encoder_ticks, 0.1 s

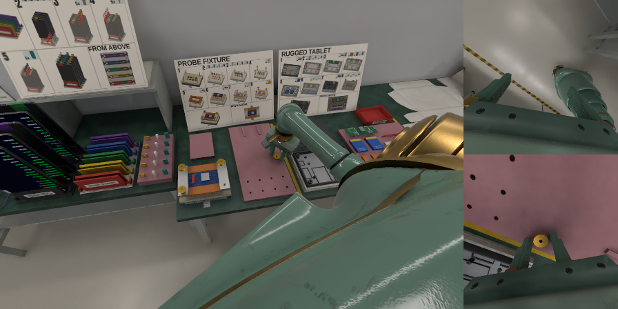R joints 1 36 9 96 75 -117 -65, 349 -463 18, 0 0 -100, 98 18 0, 37. L joints -3 112 -22 118 114 -62 40, 322 470 199, 0 0 -100, 0 -100 0, 110. Torso joints 371. Base. Head -38 53. Camera 112 -45 624, 47 -37 -80, -62 -79 0
2055,2452,2150,3140,2904,714,1308,37,2010,3326,1796,3394,3343,1345,2502,110,371,0,0,2048,1615,2656

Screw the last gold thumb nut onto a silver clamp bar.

2055,2451,2149,3137,2900,720,1304,37,2011,3326,1796,3394,3343,1345,2501,110,371,0,0,2048,1616,2656
